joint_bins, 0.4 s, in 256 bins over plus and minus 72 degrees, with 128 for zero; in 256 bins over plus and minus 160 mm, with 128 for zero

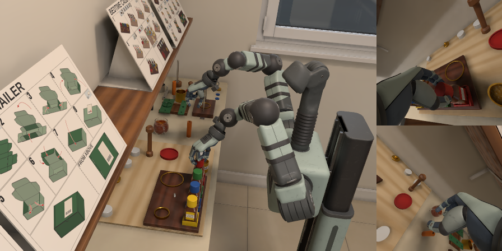R joints 164 47 55 109 80 -18 -28, 452 -277 231, 0 1 -100, 99 -13 0, 15, tips 13 20 104, 13 58 105, 5 37 62, -8 34 55. L joints 154 -15 70 103 74 -31 47, 393 -40 121, 0 1 -100, -85 -52 0, 27, tips 13 -19 104, 20 -59 105, 5 -59 105, -9 -34 53. Torso joints 534. Base. Camera 320 1165 977, 9 -86 -51, -99 -14 6

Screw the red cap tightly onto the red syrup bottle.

128 128 128 128 128 128 128 48 128 128 128 128 128 128 128 128 128 128 128 128 128 134 129 136 123 136 124 39 128 128 128 128 129 128 128 129 128 128 128 127 128 128 128 128
